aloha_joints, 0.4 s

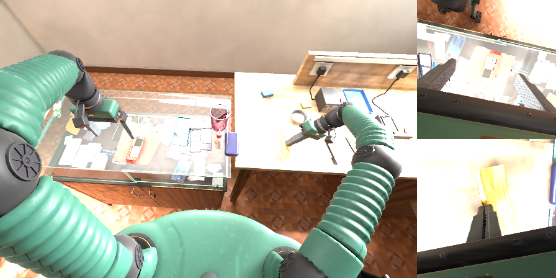R joints 39 77 28 49 -1 77 -35, 561 -330 971, -8 54 -84, -13 83 55, 2. L joints 20 10 -3 108 1 63 -23, 412 340 1210, 0 0 -100, 0 100 0, 110. Torso joints 781. Base. Head 5 60. Camera 101 4 1752, 50 4 -86, 8 -100 0
[0.341, 0.166, -0.056, 1.877, 0.011, 1.098, -0.401, 1.00, 0.683, 1.342, 0.494, 0.855, -0.022, 1.336, -0.615, 0.02, 0.781, 0.000, 0.000, 0.000, 0.081, 1.042]

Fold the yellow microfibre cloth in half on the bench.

[0.341, 0.166, -0.056, 1.877, 0.012, 1.098, -0.401, 1.00, 0.686, 1.326, 0.496, 0.897, -0.018, 1.308, -0.607, 0.03, 0.781, 0.000, 0.000, 0.000, 0.081, 1.042]
